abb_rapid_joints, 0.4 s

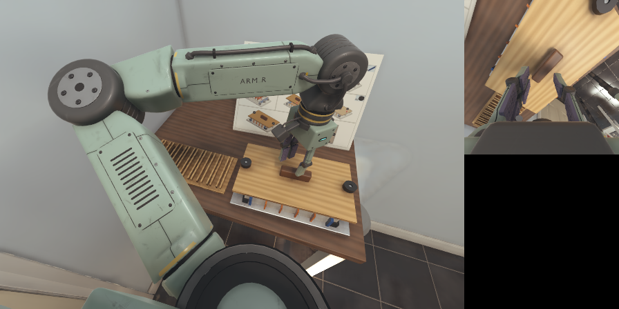R joints -59 110 69 128 -118 -93 -20, 561 -64 961, 0 1 -100, -80 -60 -1, 45. Torso joints 618. Base. Head 14 50. Camera 232 18 1343, 63 15 -76, 24 -97 0
MoveAbsJ [-58.9,110.2,69.3,127.6,-118.0,-93.4,-19.7], vmax, fine, tool0;
g_MoveTo 44.8;
Set_torso [617.6];
Set_base [0.0,0.0,0.0];
Set_head [13.7,49.6];

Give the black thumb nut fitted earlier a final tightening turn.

MoveAbsJ [-42.6,111.1,71.9,123.6,-117.1,-92.5,-50.0], vmax, fine, tool0;
Set_base [0.0,-0.2,0.0];
